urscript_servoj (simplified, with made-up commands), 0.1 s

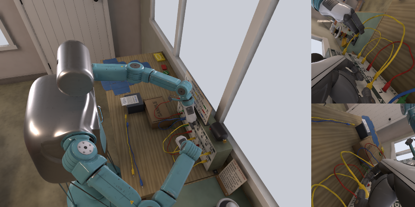R joints 65 52 -57 101 91 -61 -63, 530 -195 913, 36 2 -93, -6 100 0, 2, tips 17 34 106, 18 57 107, 7 45 63. L joints 92 -1 -84 46 91 -60 -57, 630 -50 923, 32 15 -94, 5 98 17, 11, tips 20 -28 106, 18 -66 107, 6 -44 66. Torso joints 271. Base. Camera 209 -635 1800, 23 65 -73, 95 -30 3
right: servoj([1.1408, 0.9112, -0.9973, 1.7580, 1.5861, -1.0702, -1.0950])
right: rq_move(249)
right: set_thumb([0.017, 0.034, 0.106])
right: set_index([0.018, 0.057, 0.107])
right: set_middle([0.007, 0.045, 0.063])
left: servoj([1.6042, -0.0204, -1.4626, 0.7998, 1.5934, -1.0416, -0.9913])
left: rq_move(225)
left: set_thumb([0.020, -0.028, 0.106])
left: set_index([0.018, -0.066, 0.107])
left: set_middle([0.006, -0.044, 0.066])
set_torso([0.271])
set_base([0.000, 0.000, 0.0000])

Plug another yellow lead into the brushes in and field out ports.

right: rq_move(255)
right: set_thumb([0.018, 0.039, 0.104])
right: set_index([0.019, 0.053, 0.104])
right: set_middle([0.007, 0.045, 0.062])
left: servoj([1.6518, 0.1164, -1.4972, 1.1185, 1.5001, -1.0254, -0.6755])
left: rq_move(220)
left: set_thumb([0.018, -0.027, 0.106])
left: set_index([0.018, -0.067, 0.107])
left: set_middle([0.006, -0.044, 0.072])
set_base([0.000, 0.000, -0.0001])
